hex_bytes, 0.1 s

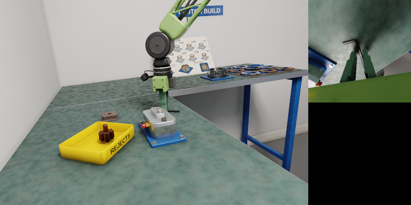R 21 256 731, 0 100 0, 30 0 95, 18. Base. Camera 260, -2 29 96, 100 8 0

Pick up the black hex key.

7FD800819800800800D3F800800800
